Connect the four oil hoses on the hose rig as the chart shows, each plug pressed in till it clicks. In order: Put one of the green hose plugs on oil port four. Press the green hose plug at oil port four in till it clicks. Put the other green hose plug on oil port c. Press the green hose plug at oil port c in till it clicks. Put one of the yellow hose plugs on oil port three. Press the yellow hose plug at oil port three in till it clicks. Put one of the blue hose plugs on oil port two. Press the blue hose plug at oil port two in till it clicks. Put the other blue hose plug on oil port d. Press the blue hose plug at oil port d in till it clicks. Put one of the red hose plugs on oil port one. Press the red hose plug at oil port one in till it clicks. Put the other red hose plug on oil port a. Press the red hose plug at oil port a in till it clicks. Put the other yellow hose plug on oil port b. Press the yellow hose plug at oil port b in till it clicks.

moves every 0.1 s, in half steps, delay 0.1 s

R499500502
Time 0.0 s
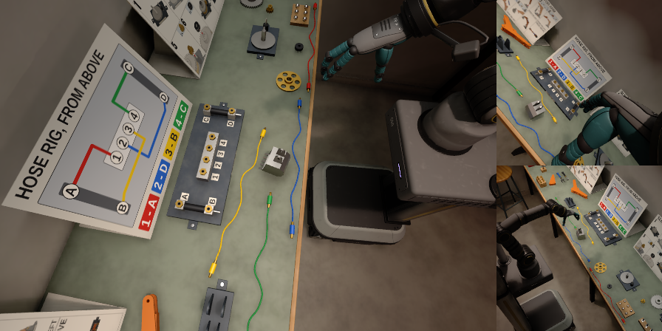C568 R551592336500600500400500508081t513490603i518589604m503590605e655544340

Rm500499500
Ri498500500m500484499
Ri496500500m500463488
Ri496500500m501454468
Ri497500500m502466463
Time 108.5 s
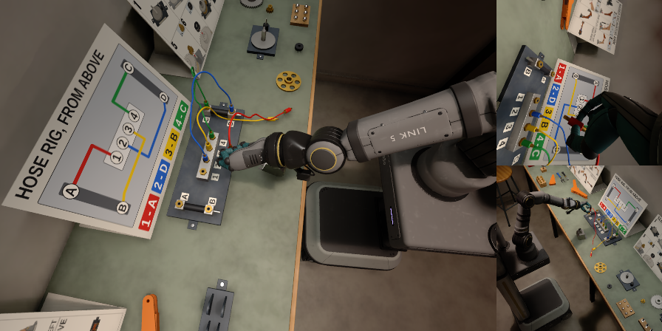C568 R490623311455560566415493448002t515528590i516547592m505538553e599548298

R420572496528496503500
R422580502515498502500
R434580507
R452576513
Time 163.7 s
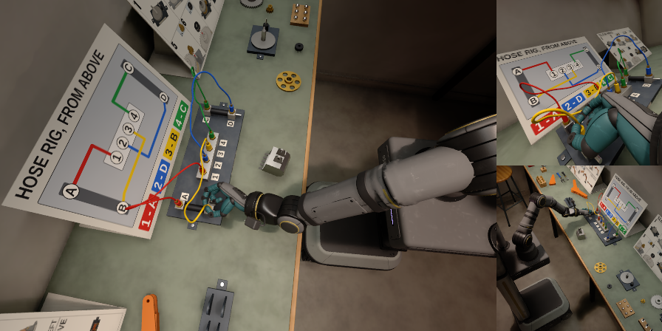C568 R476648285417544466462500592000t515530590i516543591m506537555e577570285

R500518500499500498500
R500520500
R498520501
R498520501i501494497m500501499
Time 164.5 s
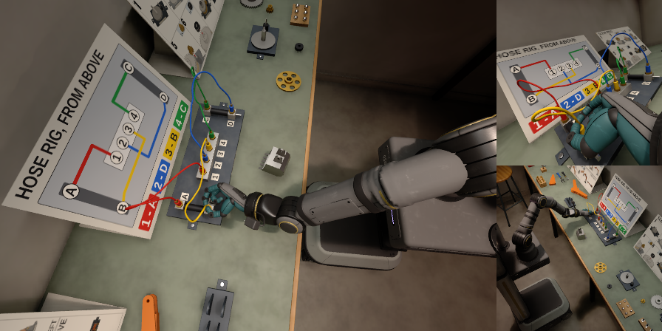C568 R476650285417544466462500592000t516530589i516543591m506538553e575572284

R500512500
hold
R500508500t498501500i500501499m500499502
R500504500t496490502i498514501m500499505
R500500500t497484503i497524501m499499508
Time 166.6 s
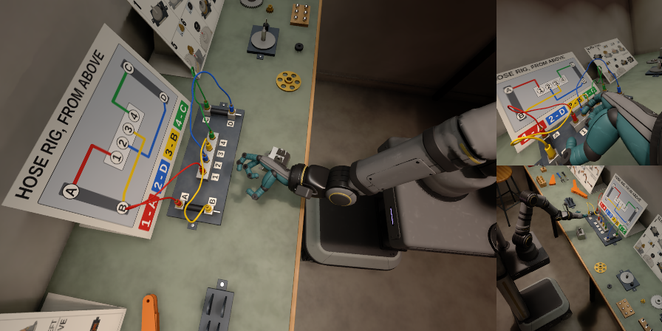C568 R500634298417544465462500592030t513510591i513569591m506537563e594551294

R532486519
R518492512
hold
R501498504
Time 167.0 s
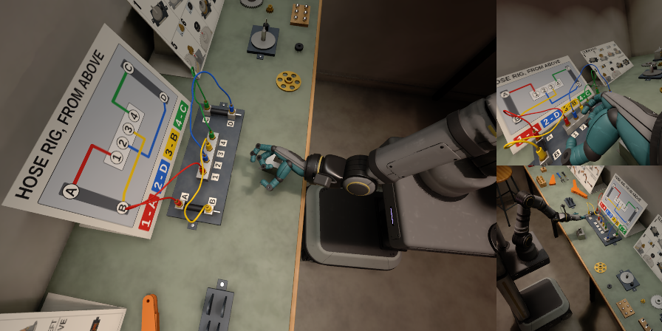C568 R506631301417544465462500592030t513510591i513569591m506537563e600548298

hold
hold
hold
hold
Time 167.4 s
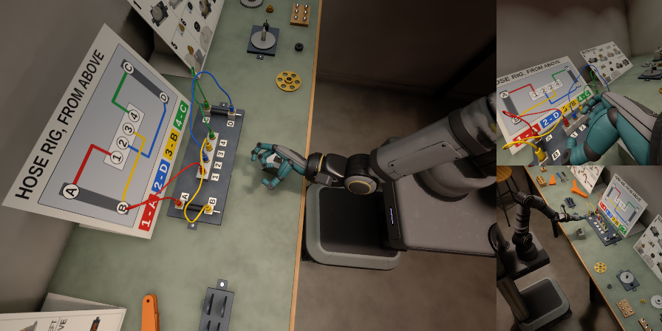C568 R507630301417544465462500592030t513510591i513569591m506537563e600548298

hold
hold
hold
hold
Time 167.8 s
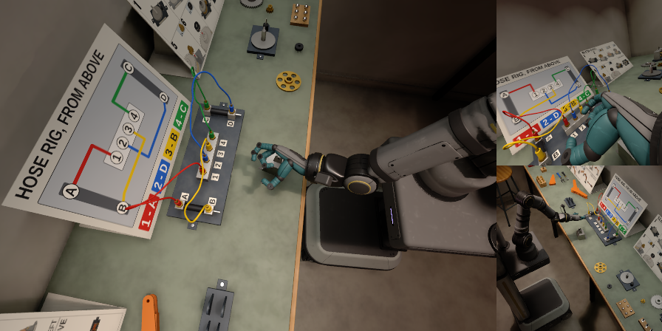C568 R507630301417544466462500592030t513510591i513569591m506537563e600548298

done
